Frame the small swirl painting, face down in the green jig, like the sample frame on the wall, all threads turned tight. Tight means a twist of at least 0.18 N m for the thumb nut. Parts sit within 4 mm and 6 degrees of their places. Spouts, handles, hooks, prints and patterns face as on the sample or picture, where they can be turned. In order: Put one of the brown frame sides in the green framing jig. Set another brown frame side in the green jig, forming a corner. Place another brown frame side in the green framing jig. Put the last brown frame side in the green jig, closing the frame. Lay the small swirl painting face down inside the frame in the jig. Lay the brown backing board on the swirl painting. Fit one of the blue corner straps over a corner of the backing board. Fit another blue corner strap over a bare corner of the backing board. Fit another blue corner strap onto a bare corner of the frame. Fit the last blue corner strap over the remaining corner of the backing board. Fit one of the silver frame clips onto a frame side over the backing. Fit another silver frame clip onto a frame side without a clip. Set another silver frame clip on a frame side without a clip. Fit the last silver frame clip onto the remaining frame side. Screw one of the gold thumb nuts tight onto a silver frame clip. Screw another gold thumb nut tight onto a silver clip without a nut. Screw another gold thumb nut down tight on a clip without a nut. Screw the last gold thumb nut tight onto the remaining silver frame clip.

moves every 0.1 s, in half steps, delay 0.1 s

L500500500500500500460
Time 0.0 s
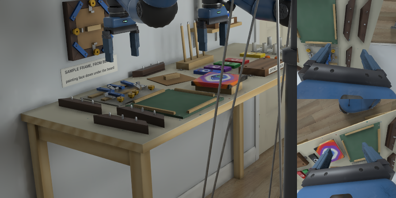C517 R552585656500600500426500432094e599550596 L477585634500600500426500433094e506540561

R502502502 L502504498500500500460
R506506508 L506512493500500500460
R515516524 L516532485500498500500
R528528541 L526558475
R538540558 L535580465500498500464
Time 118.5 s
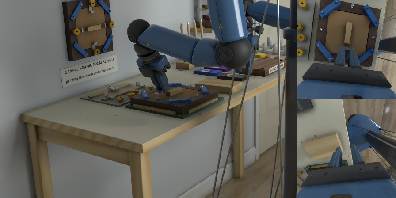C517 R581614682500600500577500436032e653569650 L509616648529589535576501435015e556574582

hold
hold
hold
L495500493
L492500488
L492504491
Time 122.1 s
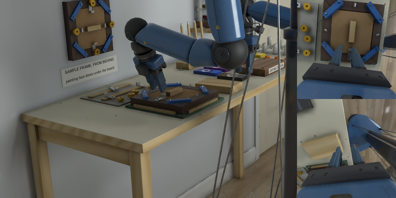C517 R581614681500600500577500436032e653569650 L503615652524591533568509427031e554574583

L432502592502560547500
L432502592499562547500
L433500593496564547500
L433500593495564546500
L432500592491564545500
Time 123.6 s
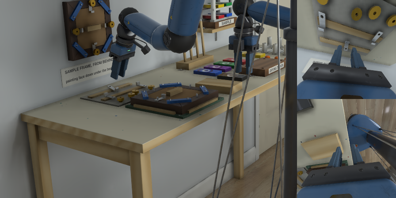C517 R581614682500600500577500436032e653569650 L466616703473595518444500417031e522569624

hold
L497506500
L495516503502500501500
L489530506503498505500
L485542508505496507500
L486544507505496507500
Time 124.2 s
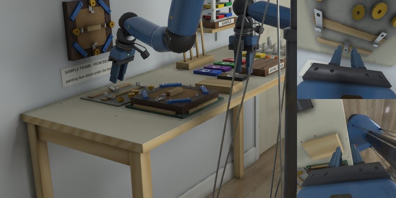C517 R581614682500600500577500436032e653569650 L465621704470594519445500417031e522569624

L489538506
L495526503
L499514502502500501500
hold
hold
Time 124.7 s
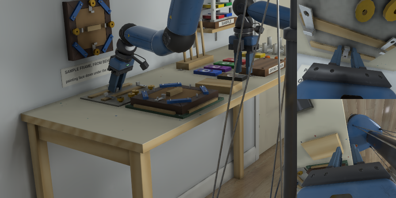C517 R581614682500600500577500436032e653569650 L463629705468592521446500416031e522569624

hold
L500500500500500500469
hold
hold
hold
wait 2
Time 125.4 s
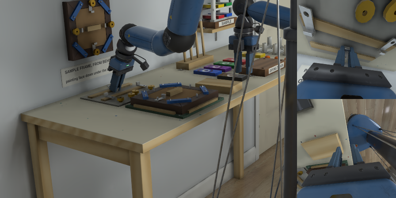C517 R581614682500600500577500436032e653569650 L463629705468592521446500416015e522569624

hold
hold
L500492500
L501482498
L504464495
L511450491498500499500
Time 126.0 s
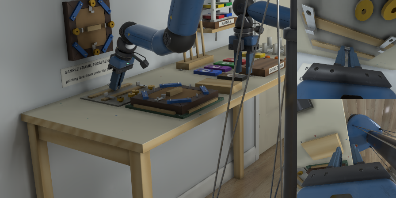C517 R581614682500600500577500436032e653569650 L463626705468592521446500416015e522569624

L527454478495502493500
L545466463492504491500
L565482445488506487500
L581494433486506483500
L588500425486506480500
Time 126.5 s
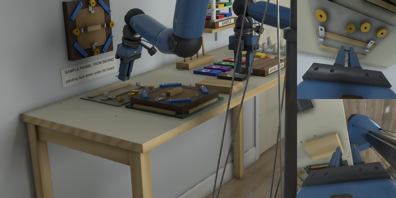C517 R581614682500600500577500436032e653569650 L475617695476596515443499418015e526571618

L591502425486508480500
L591502425484508481500
L587502427484506481500
L576502436487506481500
L561502450490506484500
